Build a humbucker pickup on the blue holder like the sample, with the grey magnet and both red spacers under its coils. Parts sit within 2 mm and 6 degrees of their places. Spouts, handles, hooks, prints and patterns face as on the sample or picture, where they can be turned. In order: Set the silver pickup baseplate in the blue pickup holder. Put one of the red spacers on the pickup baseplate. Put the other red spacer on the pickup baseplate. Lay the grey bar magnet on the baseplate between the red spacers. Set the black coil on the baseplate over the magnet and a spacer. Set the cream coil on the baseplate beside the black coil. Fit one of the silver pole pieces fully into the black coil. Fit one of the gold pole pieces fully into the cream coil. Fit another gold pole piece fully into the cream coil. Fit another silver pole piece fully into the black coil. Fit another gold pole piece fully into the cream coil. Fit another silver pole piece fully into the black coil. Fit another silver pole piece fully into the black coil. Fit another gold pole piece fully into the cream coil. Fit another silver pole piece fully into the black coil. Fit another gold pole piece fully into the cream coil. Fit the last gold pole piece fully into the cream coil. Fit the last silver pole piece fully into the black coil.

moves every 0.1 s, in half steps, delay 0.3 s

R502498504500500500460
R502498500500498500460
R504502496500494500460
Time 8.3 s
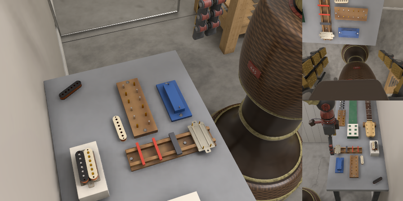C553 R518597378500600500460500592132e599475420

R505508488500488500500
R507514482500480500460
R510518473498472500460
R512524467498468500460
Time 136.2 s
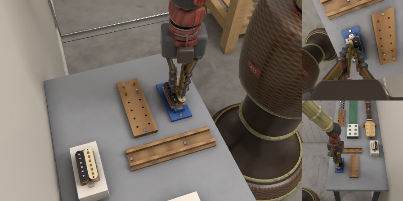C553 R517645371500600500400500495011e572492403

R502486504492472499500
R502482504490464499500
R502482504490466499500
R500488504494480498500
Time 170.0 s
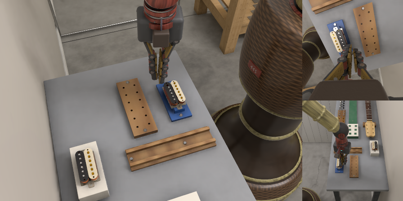C553 R506638375499600500400499495004e570492406

hold
hold
hold
R500498502
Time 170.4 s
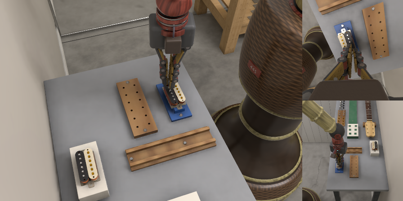C553 R510642374500600500400500495004e571492406

R500502502
R500504502
R502504502
R502502502
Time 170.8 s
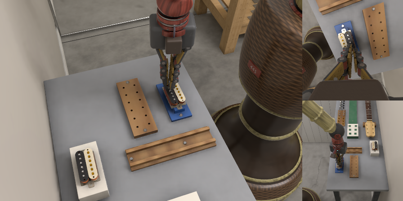C553 R511642374500600500400500495004e571492406

R502502504
R502502504
R502504504
R502506502
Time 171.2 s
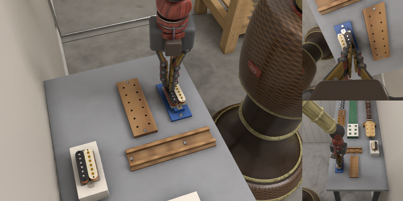C553 R511643374500600500400500495004e570493405

R502508502
R502510502
hold
R500498502
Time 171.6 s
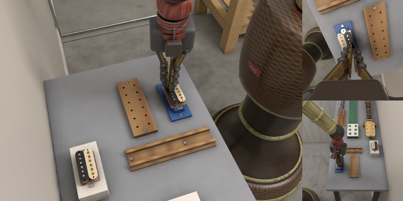C553 R511644374500600500400500495003e570493405

hold
hold
hold
hold
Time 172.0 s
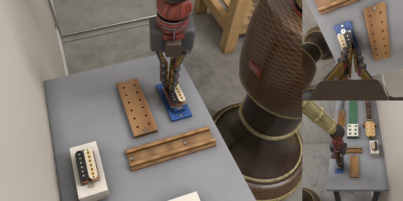C553 R510644374500600500400500495004e569494405

hold
R502496502
R502498504
hold
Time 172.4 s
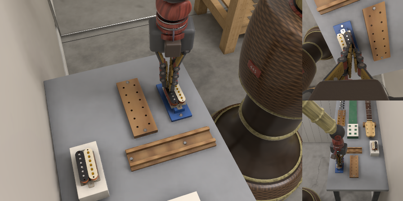C553 R510644374500600500400500495004e570493405

R502498502
hold
hold
R504498502
R504498504
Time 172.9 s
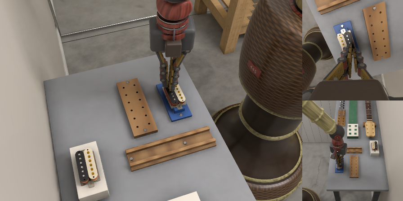C553 R511644374500600500400500495004e570493405

hold
R502498506
R500498506
R500498504
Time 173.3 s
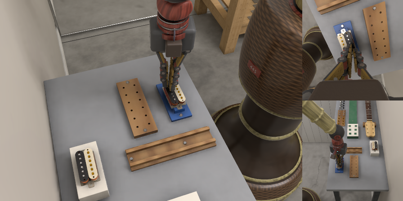C553 R511644374499600500400499495004e570493405

hold
R500498502
R500498500
R500500500
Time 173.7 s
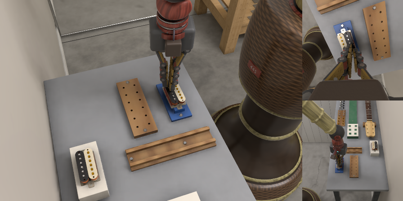C553 R511644375500600500400500495004e570493405

R502500502
R502502504
R504504504
hold
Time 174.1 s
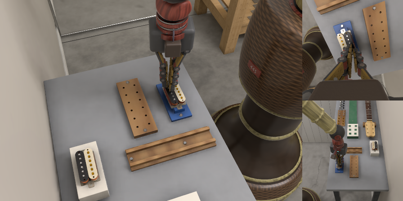C553 R510644374500600500400500495004e569494405

hold
R502500502500500500510
R502496502500500500505
hold
hold
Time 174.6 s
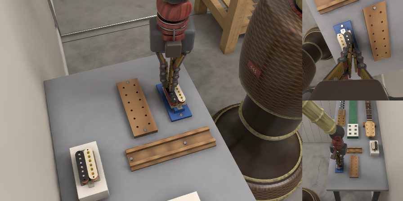C553 R510644374499600500400499495003e569494405

hold
R500496502498498500500
R500490502496486498500
R502486504492472499500
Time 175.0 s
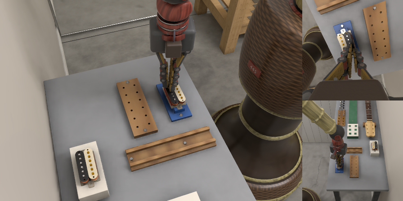C553 R511644374500600500400500495005e570494405

R502482504490466499500
R502484506490466499500
R500488504494478498500
hold
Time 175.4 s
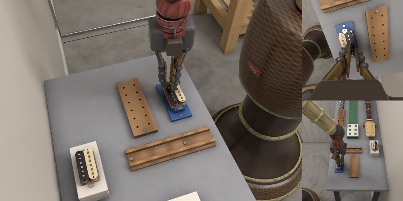C553 R511643374500600498401500484011e570493406

hold
R502498502
R502498502500500500489
hold
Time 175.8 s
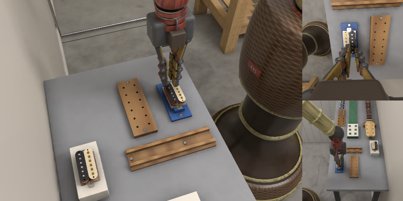C553 R511641375502600493405500469011e571492408

hold
hold
hold
hold
hold
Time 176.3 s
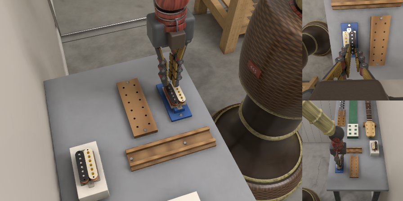C553 R511642375502600493405500469011e571492408

R502496504
hold
R502500502
R502504502
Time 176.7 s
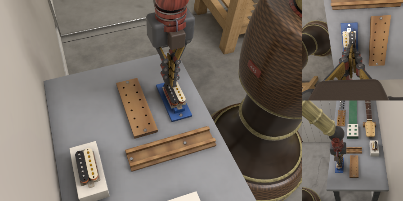C553 R511642375502600493405500469000e571492408

R502510502
R502516504
R502520504
R504524504
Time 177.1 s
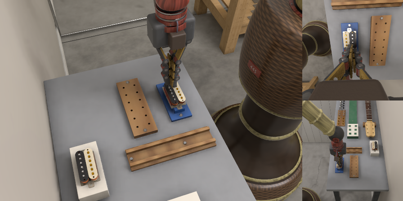C553 R511642375502600494405500469000e570492408

R504522504
R504520504
hold
hold
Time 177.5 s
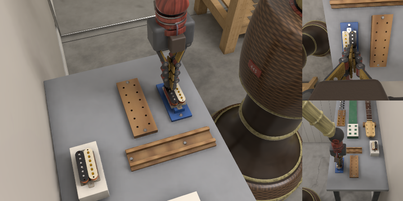C553 R511645375502600493405500469000e569494407

R502504502500500500540
R502492502500500500540
R502470502502500500540
R502446502502500500540
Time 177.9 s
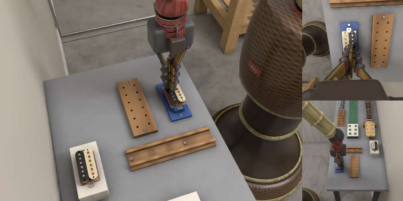C553 R511646375502600493405499469000e568494407

R504422496504500502540
R507412488504500502532
R509412479504500502500
R508424475506500500500
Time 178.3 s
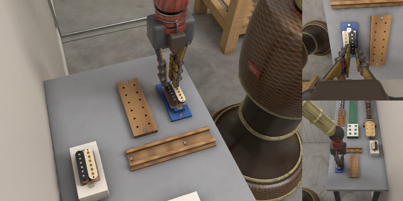C553 R511640375502600495405500469018e572492408

R506438476
R507452480502500500500
R505466488502500500500
R504478494
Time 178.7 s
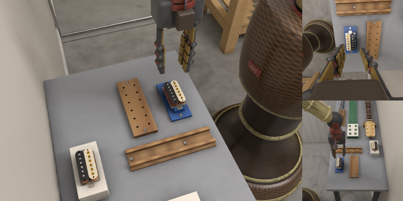C553 R512623370500600498405499469045e582485410

R502488498
R502494500
hold
hold
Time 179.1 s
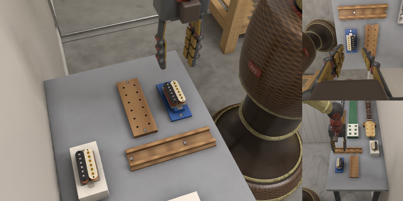C553 R513616367500600500405500469050e585483410

hold
hold
hold
hold
